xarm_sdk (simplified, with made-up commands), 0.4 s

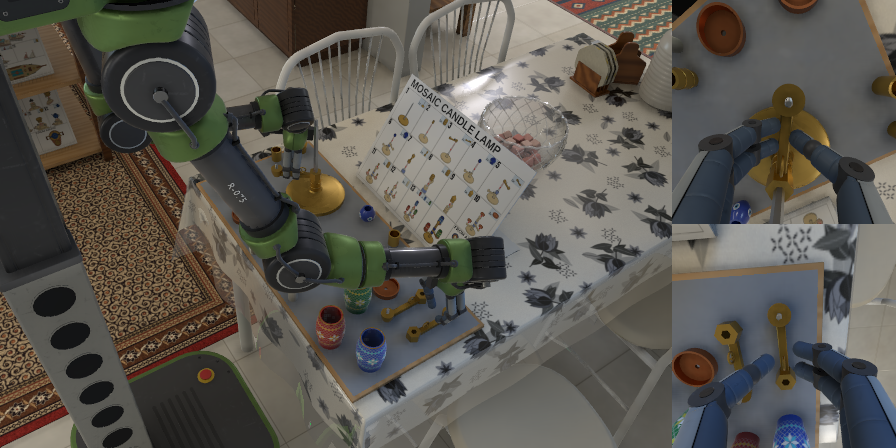R 531 -317 837, 0 0 -100, 3 -100 0, 18, tips 0 -18 146, 12 17 147, -12 17 146. L 478 186 854, -8 0 -100, 60 80 -5, 8, tips 0 14 145, 12 -12 147, -12 -12 146. Base. Camera -96 -844 1892, 39 57 -72, 84 -54 3
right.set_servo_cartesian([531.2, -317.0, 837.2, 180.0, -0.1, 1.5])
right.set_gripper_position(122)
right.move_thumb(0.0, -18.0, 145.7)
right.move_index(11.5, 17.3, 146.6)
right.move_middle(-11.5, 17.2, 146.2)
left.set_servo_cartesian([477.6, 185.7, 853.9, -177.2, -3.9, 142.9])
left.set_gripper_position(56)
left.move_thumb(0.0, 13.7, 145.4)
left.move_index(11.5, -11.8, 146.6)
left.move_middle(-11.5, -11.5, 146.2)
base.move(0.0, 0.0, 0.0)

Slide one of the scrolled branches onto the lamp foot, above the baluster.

right.set_servo_cartesian([531.0, -316.7, 837.4, 180.0, -0.1, 1.5])
right.set_gripper_position(123)
right.move_thumb(0.0, -17.4, 145.3)
right.move_index(11.5, 17.4, 146.7)
right.move_middle(-11.5, 17.5, 146.3)
left.set_servo_cartesian([478.6, 185.5, 873.7, -177.2, -4.0, 143.0])
left.set_gripper_position(183)
left.move_thumb(0.0, 27.3, 145.5)
left.move_index(11.5, -25.0, 146.5)
left.move_middle(-11.5, -25.0, 146.2)
